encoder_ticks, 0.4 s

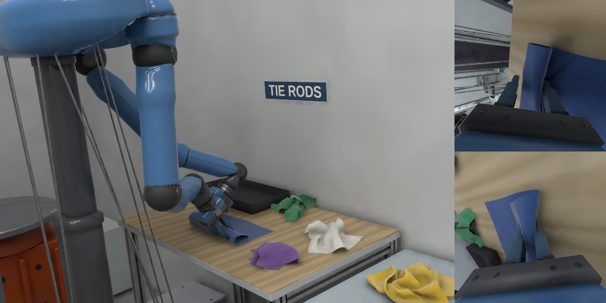R joints -43 -18 102 -23 -63 -40, 363 -59 890, 50 0 -86, -86 1 -50, 23. L joints -18 28 37 15 -113 -72, 361 66 895, -76 0 -65, 65 0 -76, 46. Torso joints 845. Base. Camera -632 -1452 1544, 58 78 -22, 79 -61 -9
1561,1839,3211,1788,1334,1596,23,1838,2368,2468,2218,768,1227,46,845,0,0,2048

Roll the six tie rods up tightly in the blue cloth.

1563,1840,3208,1787,1336,1600,18,1839,2372,2459,2219,770,1218,40,845,0,0,2048
